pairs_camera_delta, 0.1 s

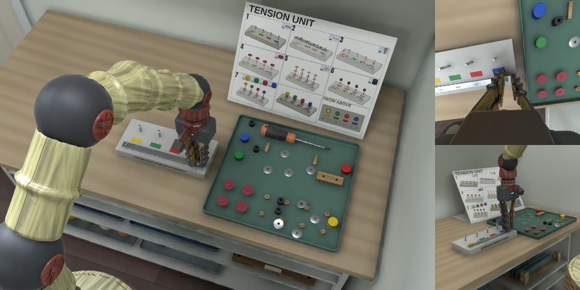R -51 37 1306, 2 56 83, 90 36 -26, 15. Camera 1153, -3 -56 -83

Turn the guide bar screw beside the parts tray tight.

position x=-3 y=-1 z=+1 rotation rx=-0.8 ry=-15.0 rz=-21.9 grip=-9
